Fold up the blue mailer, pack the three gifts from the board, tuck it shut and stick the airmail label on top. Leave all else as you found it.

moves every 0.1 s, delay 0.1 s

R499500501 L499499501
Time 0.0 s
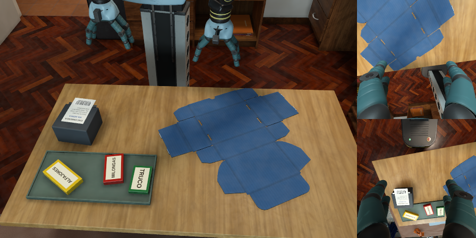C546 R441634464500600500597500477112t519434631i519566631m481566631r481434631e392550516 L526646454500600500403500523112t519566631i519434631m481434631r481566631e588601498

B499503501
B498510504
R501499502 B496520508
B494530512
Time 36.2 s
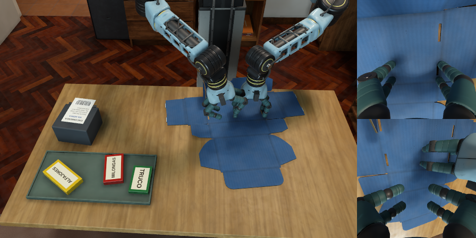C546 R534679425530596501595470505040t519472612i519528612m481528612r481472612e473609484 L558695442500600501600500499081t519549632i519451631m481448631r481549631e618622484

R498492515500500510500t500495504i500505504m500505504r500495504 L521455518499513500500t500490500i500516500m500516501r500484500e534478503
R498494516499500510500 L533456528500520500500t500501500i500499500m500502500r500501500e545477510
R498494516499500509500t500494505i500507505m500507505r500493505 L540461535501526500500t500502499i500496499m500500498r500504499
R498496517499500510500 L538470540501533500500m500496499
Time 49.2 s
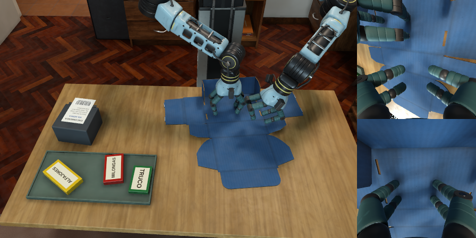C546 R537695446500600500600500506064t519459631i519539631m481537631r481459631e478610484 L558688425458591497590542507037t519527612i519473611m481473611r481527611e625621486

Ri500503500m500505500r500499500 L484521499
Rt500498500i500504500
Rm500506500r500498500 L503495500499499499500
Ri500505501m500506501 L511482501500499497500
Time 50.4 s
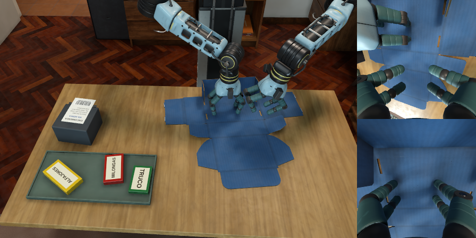C546 R536694445501600500600499506070t519456631i519542631m481542631r481457631e476609484 L560679427472596497596528508040t519528613i519472613m481472612r481528613e627614484

R478483486500499493500t500500498i500501497m500501496r500499497 L494493517501500489500t500504503i500496503m500496503r500505503
R478490484500499492500t500500496i500500496m500503499r500499496 L494494516501500489500t500505504i500494504m500494504r500506504
R478494484501500492500t500505499i500492499m500494500r500508499 L493495517501500489500t500505504i500494504m500494504r500506504
R479495484501500492500t500501494i500500491m500499492r500501491 L493497518501500489500t500504503i500495504m500495504r500505504
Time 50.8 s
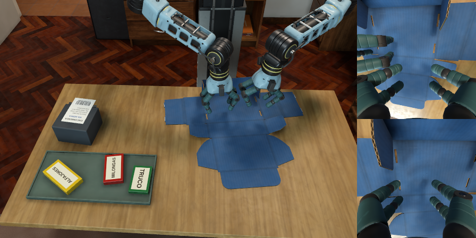C546 R529687440508600500599492507062t519461629i519538629m481537627r481462629e467607485 L558676433485599498599515508050t519534617i519467617m481467616r481533617e625611483

R479496484501500492500t500502491i500500491r500500491 L491501520501500490500t500505506i500495506m500495506r500505506
R480496484500499492500t500504488i500498487m500502492r500502487 L490505521501500492500
R479497484500499493500t500503493i500498493m500498494r500501493 L488512522501500495500t500502507i500495508m500495508r500505508
R478498483500500493500t500506494i500492491m500495494r500504494 L487518521501500497500t500503505i500497506m500497506r500503506
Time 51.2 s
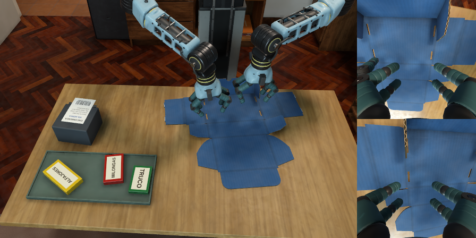C546 R522685434518598502598482507054t519465620i519535621m481535620r481465621e462608487 L556676439497600499600503508063t519540623i519461622m481461622r481540622e621610481

R477504480501500493500t500505495i500495495m500494494r500505495 L488525519t500505507i500495507m500495507r500505507
R475511477500500494500t500505495i500495495m500495495r500505495 L490531516
R477521476500499496500t500503497i500497497m500496496r500505496 L493534510t500503503
R480529477t500503499i500495498m500495498r500505498 L497534506e491513502
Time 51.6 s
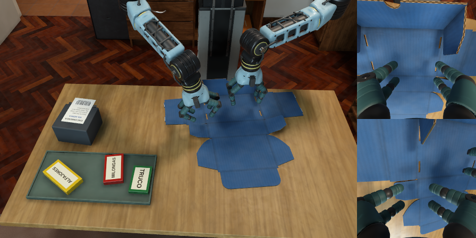C546 R513686427527596503596473507040t519472613i519528613m481529614r481471614e460611488 L552684446500600500600500508073t519545630i519455630m481455630r481545630e618614482

R487525484t500507497i500490495m500490495r500511495 L499529502
Rt500501499i500499499m500498499r500502499 L501524502
Rt500498500i500502500m500502500r500498500 L501514501
Rr500495501 L501508502
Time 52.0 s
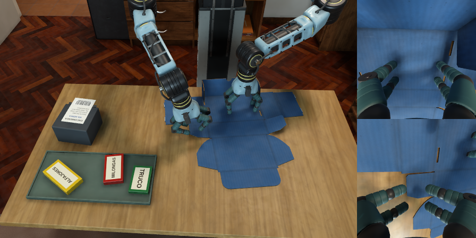C546 R508694420529596503595471508028t519477610i519522609m481522610r481478610e468616487 L551695447500600500600500508075t519546631i519455631m481455631r481546631e615618482

Ri500503501
hold
hold
R500505501500501502500 Lt500499500
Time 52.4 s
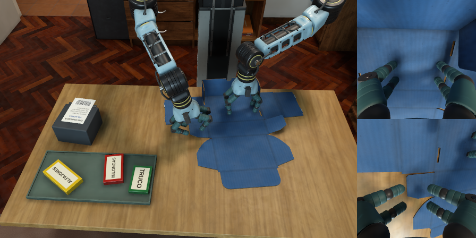C546 R508694421528596502596471508036t519473611i519526611m481526611r481474611e468616487 L551695447500600500600500508075t519546631i519455631m481455631r481546631e615618482

R500509502500502503500 Li500499501m500499501
R499513503500502503500
R499513503499502503500e504502499 Lr500499501
R499509502
